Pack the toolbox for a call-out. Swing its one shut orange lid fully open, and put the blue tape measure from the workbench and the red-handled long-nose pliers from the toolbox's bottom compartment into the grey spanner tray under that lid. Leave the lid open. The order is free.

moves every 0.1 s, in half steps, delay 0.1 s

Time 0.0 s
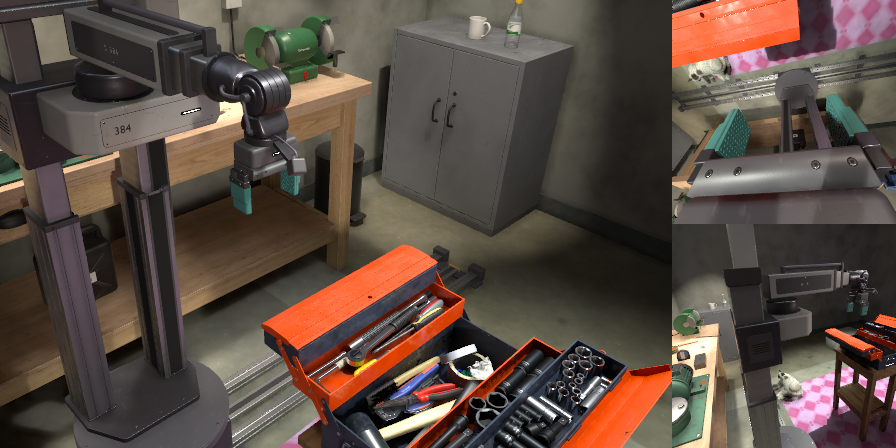C531 R473633490500600500429500429094e454584506

hold
B500502500
B500506500
B500513500
B500520500
B500527500
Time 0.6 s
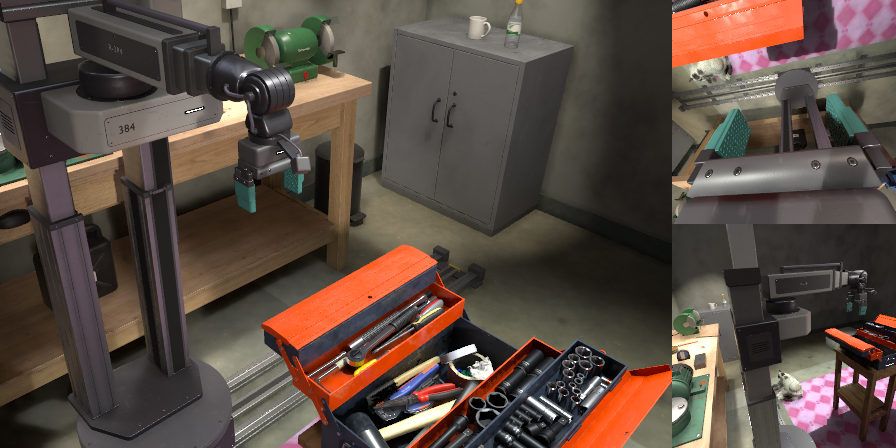C531 R475633492500600500429500429094e456584508

B500533500
B500539500
B500544500
B500550500
B500555500
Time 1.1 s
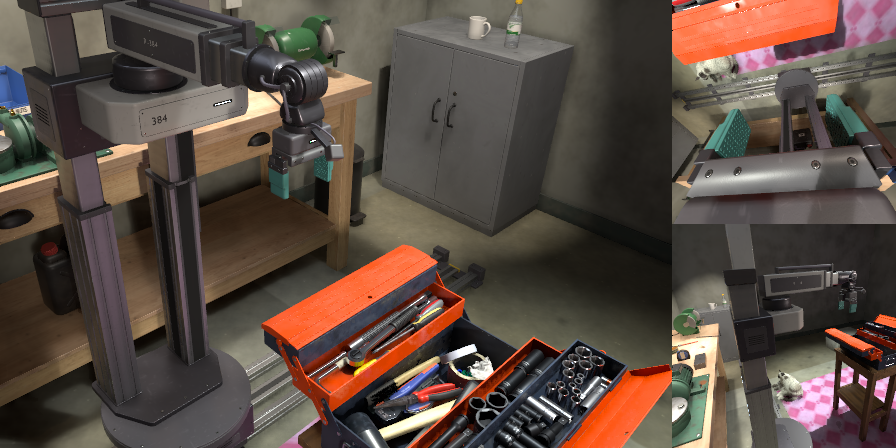C531 R489633506500600500429500429094e469584521

B500558501
B500562501
B500566500
B500570500
B500572500
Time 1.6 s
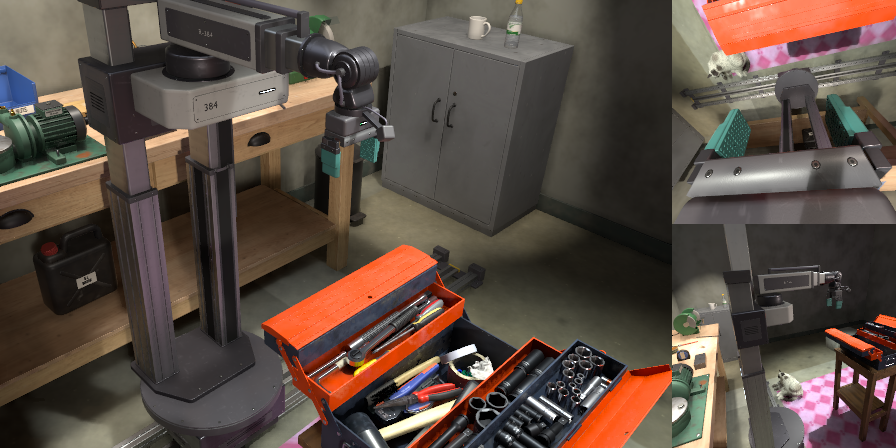C531 R515633533500600500430500429094e496584549

B500573500
B500574500
B500575501
B500575501
B500575500
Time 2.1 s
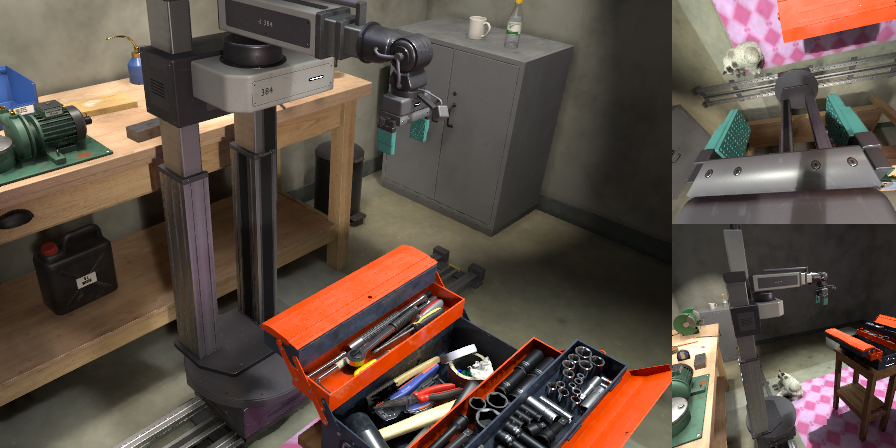C531 R540633558500600500430500429094e519584571

B500574500
B500571500
B500570500
B500566500
B500562500
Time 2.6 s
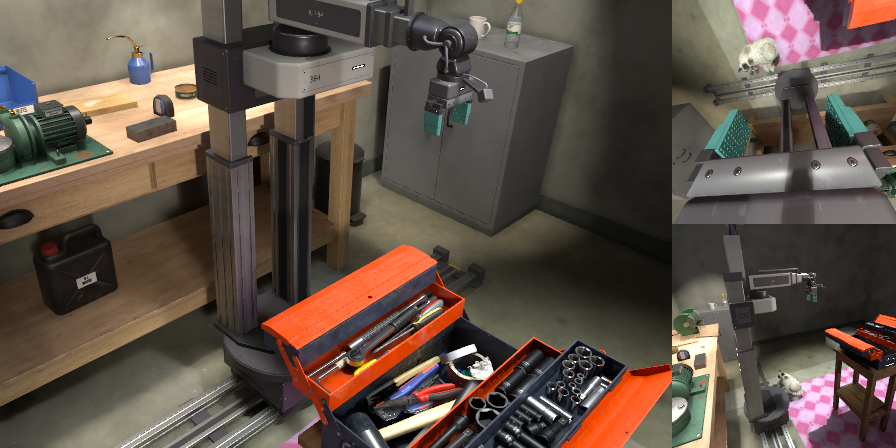C531 R570633587500600500430500429094e551584604

B500558500
B500554500
B500549501
B500543501
B500537500
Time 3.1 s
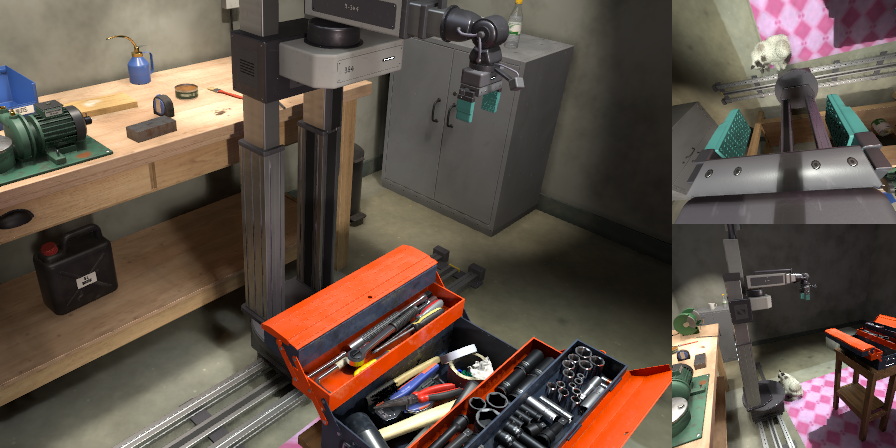C531 R588633606500600500430500429094e567584620

B500532500
B500526500
B500519500
B500512500
B500506500
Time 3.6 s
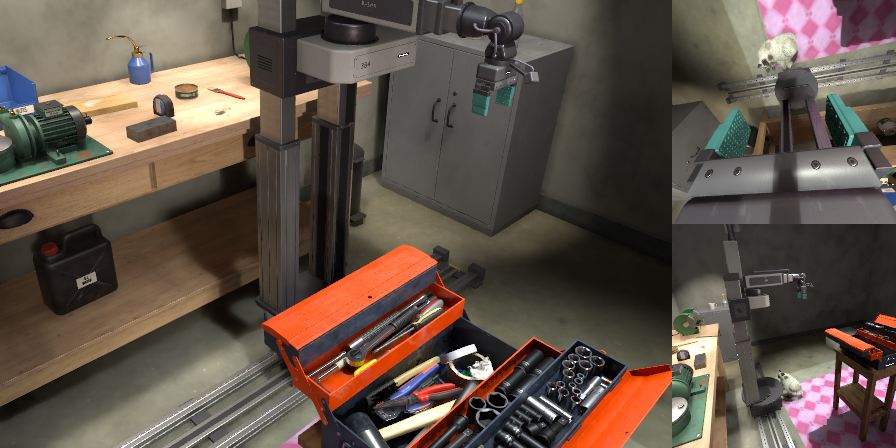C531 R598633616500600500430500429094e578584631

hold
hold
hold
hold
hold
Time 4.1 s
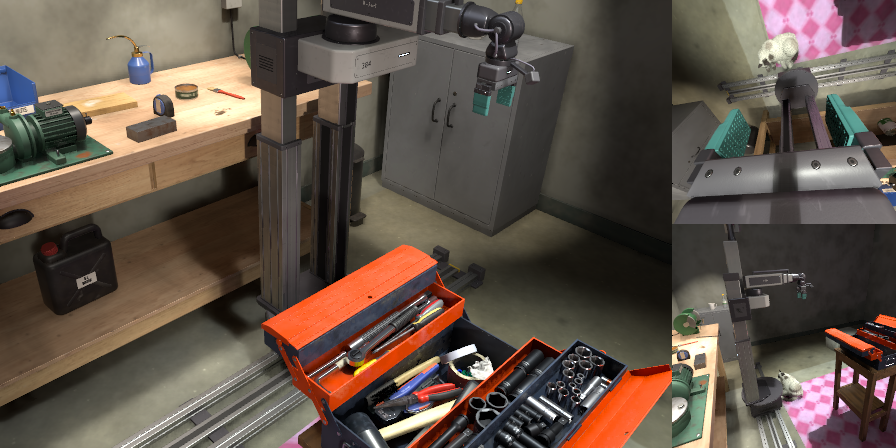C531 R598633616500600500430500429094e579584632

R493500484496500505460
R482500462491500508460
R469498436486500514460
R459496415482500519500
R450492397478500524460
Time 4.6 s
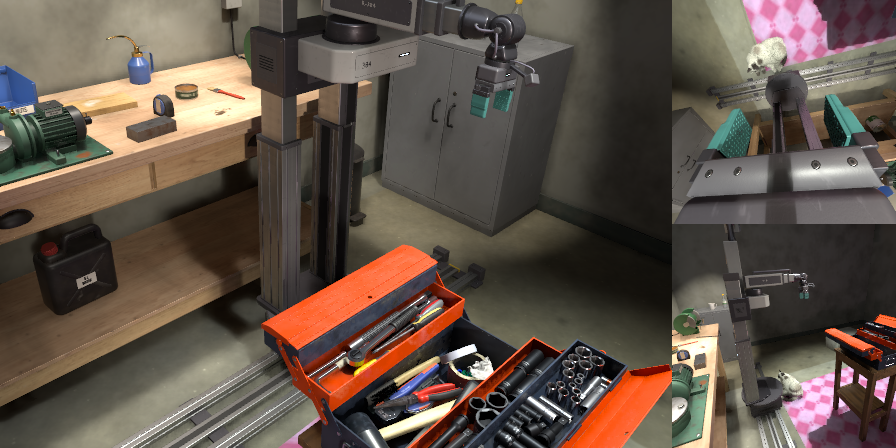C531 R592632604491599491430487429082e579584626

R447488387474500525460
R447482385473500527460
R447478385473500527500
R447474387473500527500
R446470386472500528500
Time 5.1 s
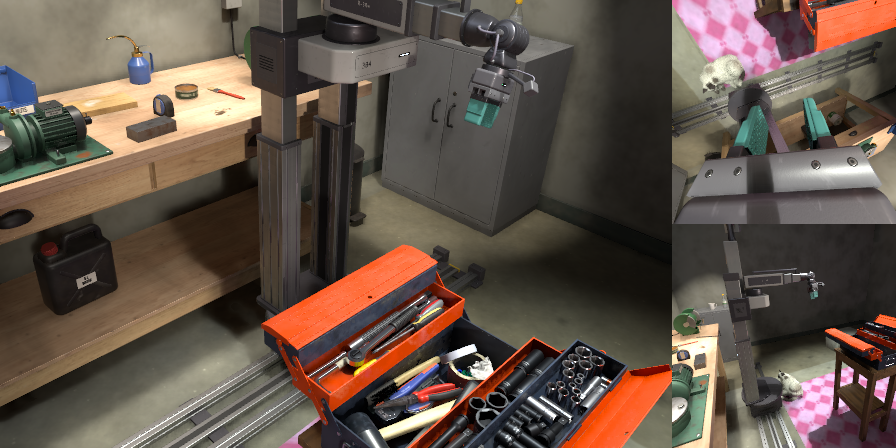C531 R579628574470590470437457436037e578584609

R447466387472500528500
R452462388472500528500
R455460394473500527500
R459460405475500524500
R470466426479498519500
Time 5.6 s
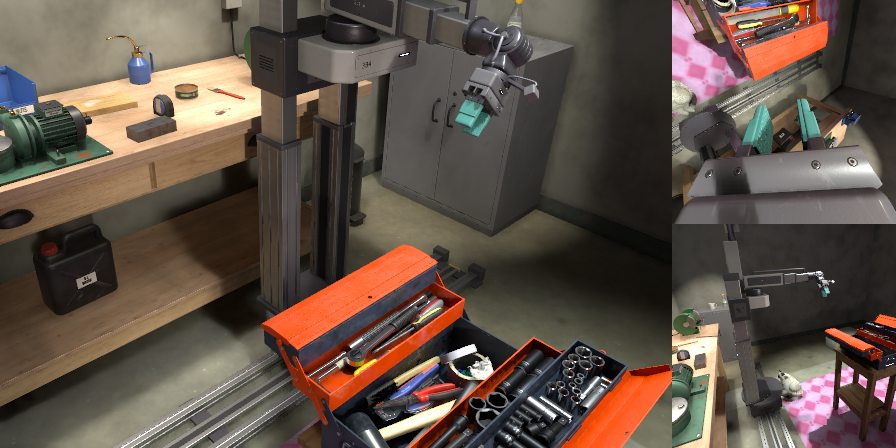C531 R567619546451572451450431449033e577584591

R480476452486498514500
R490484474491500508500
R496492489
hold
hold
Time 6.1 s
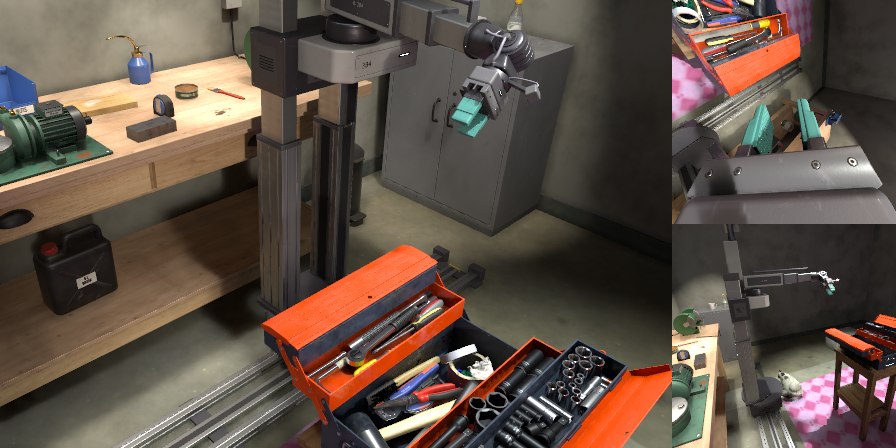C531 R564616539447565446454424454033e577584587

hold
R500502500
R500508500e500508500
R500516500e500518500
R500526500e500528500
R500534500e500534500
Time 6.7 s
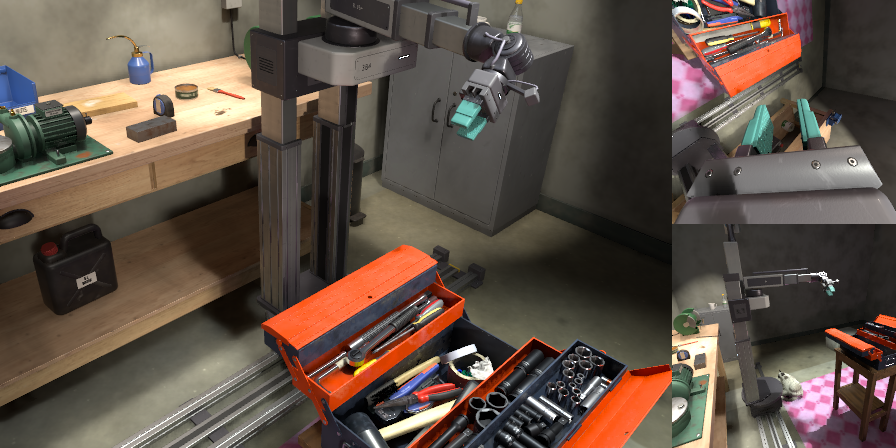C531 R564619539447565446454424454033e577587587

R500542500e500540500
R500550500e498544499
R500558500e497546497
R500560500e497546497
R500552500e500546500
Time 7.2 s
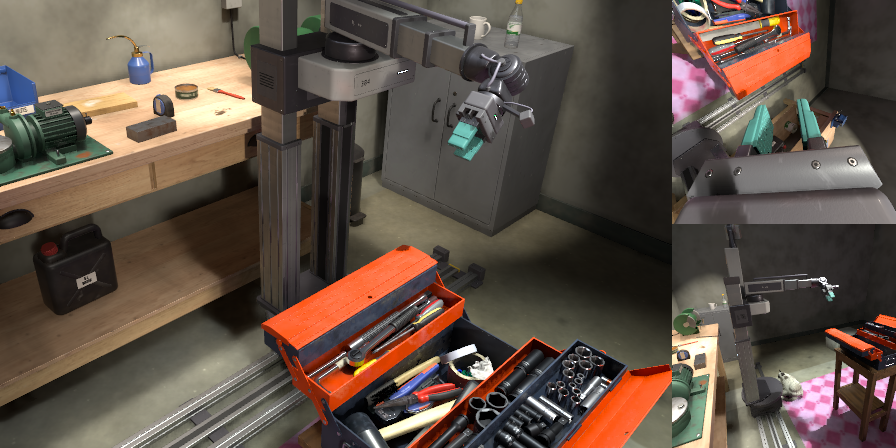C531 R564630540448566447453425453033e577596587

R500552500e500546500
R500552500e500546500
R500554500e498546499
R500554500e498546499
R500554500e500546500
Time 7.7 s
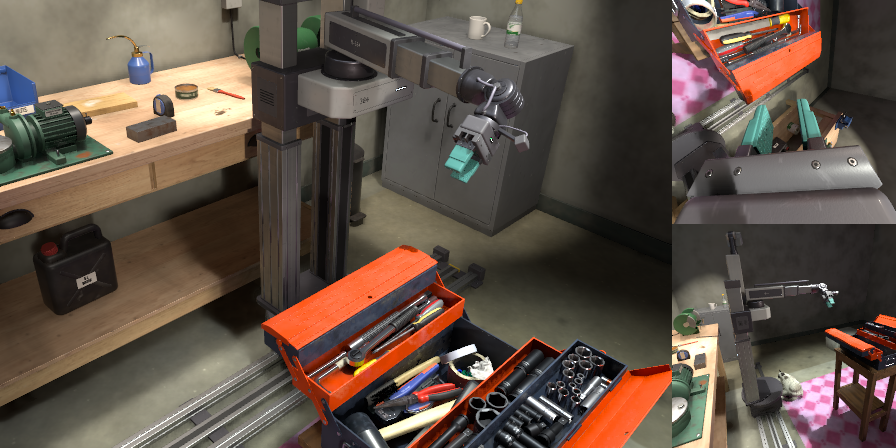C531 R564642540448566447453425453033e577609587

R500554500e500546500
R500554500e500546500
R500554500e500546500
R500554500e500546500
R500554500e500546500
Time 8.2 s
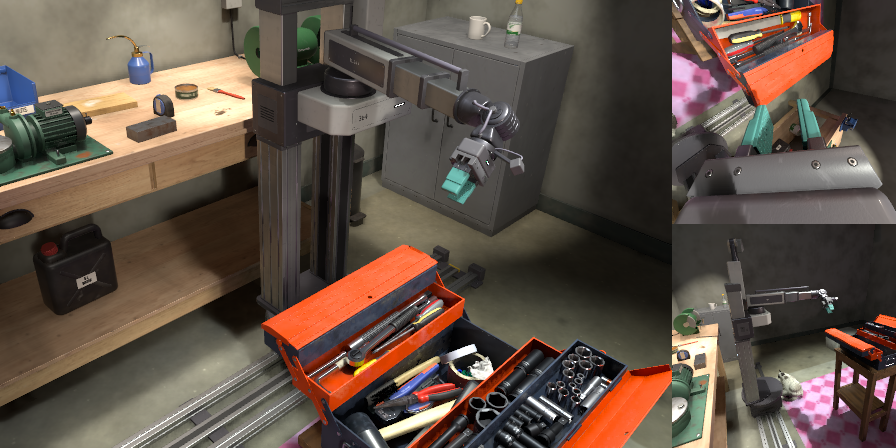C531 R564655539448567447453425453033e577621587

R500552500e500546500
R500554500e500546500
R500552500e500546500
R500552500e500546500
R500552500e500546500
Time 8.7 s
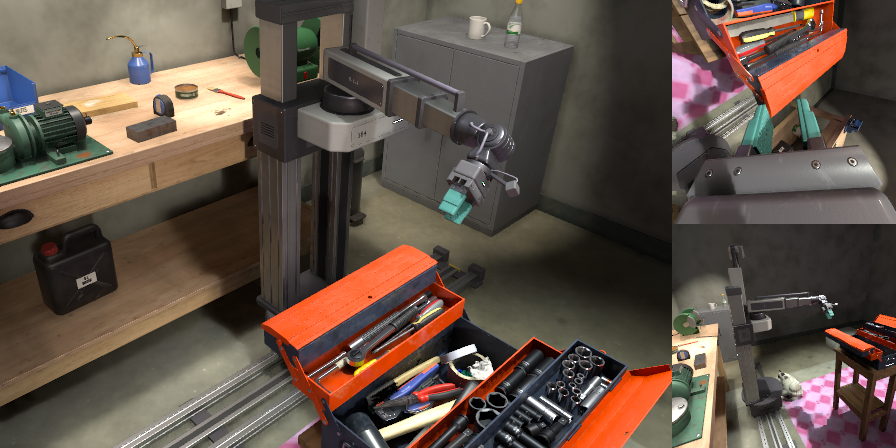C531 R564667539448566447453425453033e577634587

R500554500e500546500
R500552500e500544500
R500554500e500546500
R500552500e500544500
R500546500e502546501
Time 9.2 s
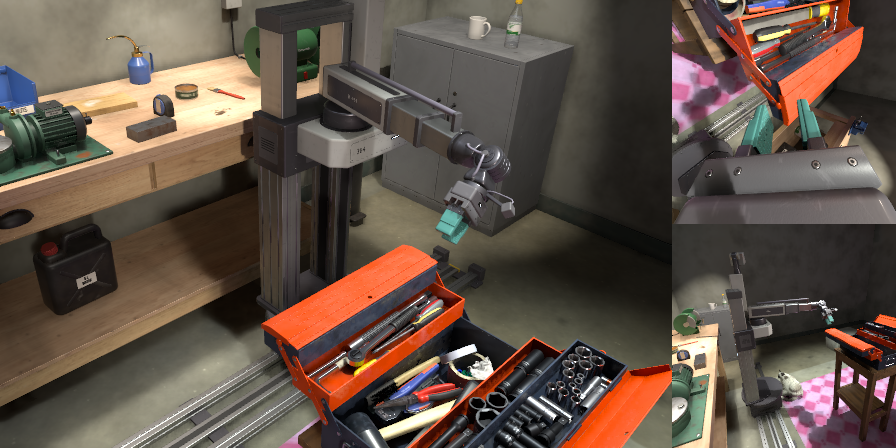C531 R564680539448566447453425453033e577646587

R500538500e503544503
R500528500e503530503
R500514500e502516501
hold
hold
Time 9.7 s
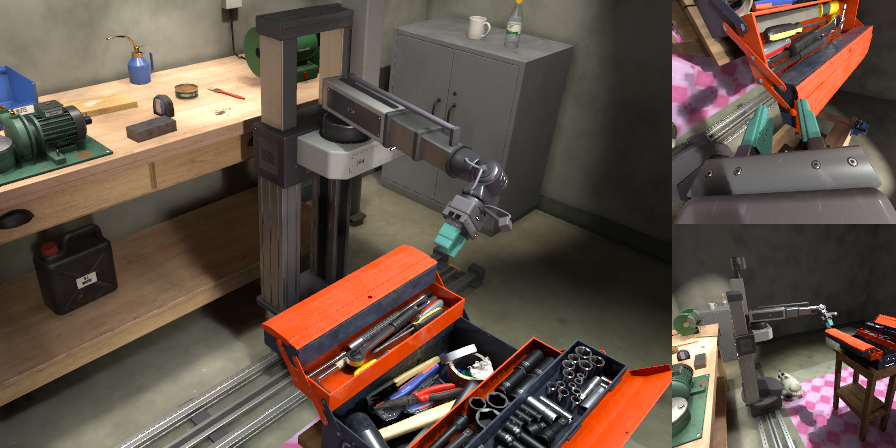C531 R564687539447565446454424454033e577656587

R498500499
R489504486501500498500
R477508474503500497500
R472508467504500495500
R476506473
R485504483503500497500
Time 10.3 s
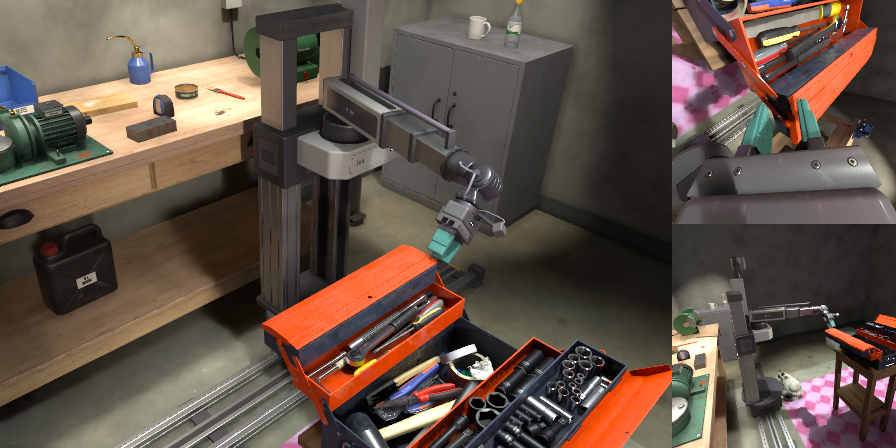C531 R560688534448567447453426452033e574656582

R495502493
hold
hold
hold
R492500491
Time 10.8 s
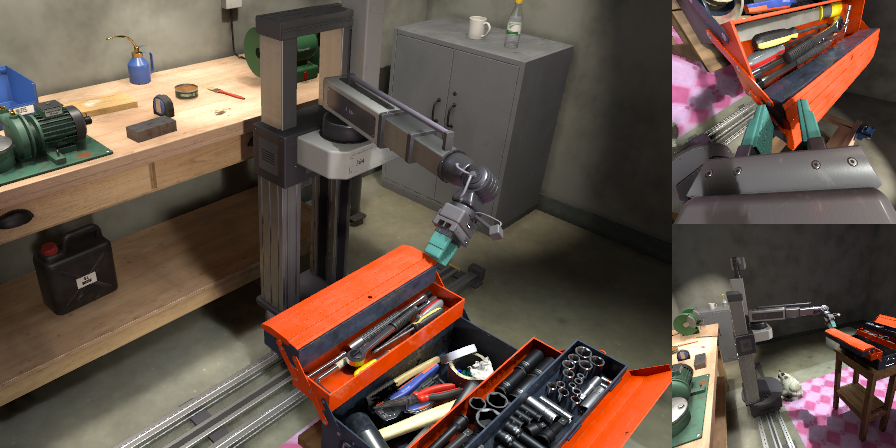C531 R559689533449568448452427452033e572655580

R483500483500502503500
R483500483
R490496490499500502500
R495488496492502504500
R497482500488504506500
